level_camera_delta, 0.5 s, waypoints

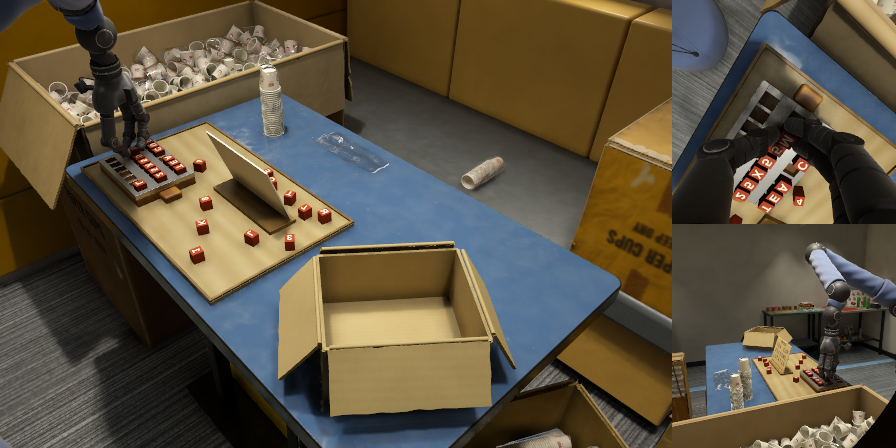R -474 671 1135, 1 100 4, 29 -4 96, 10, tips 0 -17 176, 15 9 175, -15 21 179. Base. Camera 1492, 0 62 78, 100 0 0

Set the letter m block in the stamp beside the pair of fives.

R500506500500500500490t500507498i500500500m500488495 B500500500
